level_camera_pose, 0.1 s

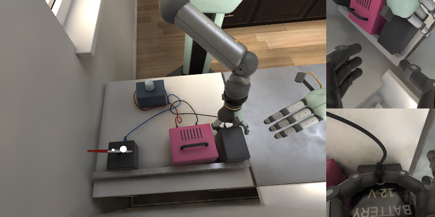R 226 674 250, 6 96 -26, 99 -3 12, 5, tips 0 -13 129, 23 78 145, 0 9 131, -23 77 145. L 311 471 187, -61 76 -20, 67 64 38, 60, tips 0 40 145, 23 -38 146, 0 -38 147, -23 -38 147. Base. Camera 1470, -5 88 47, 100 6 0
R556668312506596474599497512005t500500500i500500500m500500500r500500500 L578618297439576480567564538060t500500500i500500500m500500500r500500500 B500500500

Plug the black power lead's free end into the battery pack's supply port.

R555668311506596473599497512000t500515490i500499500m500474479 L578618296439576480567564538060
